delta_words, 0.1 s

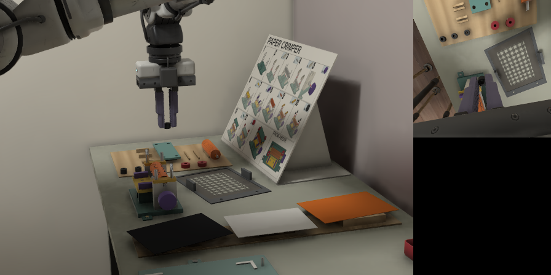R -89 337 1338, -1 100 0, 97 1 23, 13. Base. Camera 1191, -1 27 96, 100 3 0

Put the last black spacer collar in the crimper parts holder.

R left 5 down 15 away 53 tipaway 0 close 3 B500500500
